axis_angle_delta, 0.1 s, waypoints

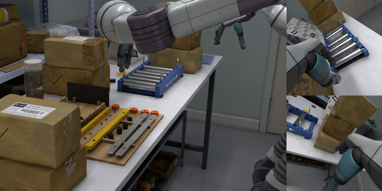R 304 -562 167, 0 0 -100, 94 -34 0, 119, tips 21 -14 152, 30 130 154, 6 130 155. L 688 -61 141, 1 0 -100, 5 100 0, 18, tips 22 -31 154, 23 -85 155, 9 -54 93. Base. Camera 146 1513 617, 26 -90 -34, -96 -29 3

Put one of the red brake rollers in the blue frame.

right position: 0.0 0.0 0.1; rotation: -0.66 -0.07 0.74 0.3; thumb: 0.0 0.0 0.0; index: 0.0 0.0 0.0; middle: 0.0 0.0 0.0
left position: 2.3 7.8 -0.4; rotation: 0.48 0.20 -0.86 1.5; gripper: 1.8; thumb: 0.0 0.0 0.0; index: -0.1 -0.1 0.0; middle: 0.0 0.0 0.0
base: 0.1 0.0 0.0
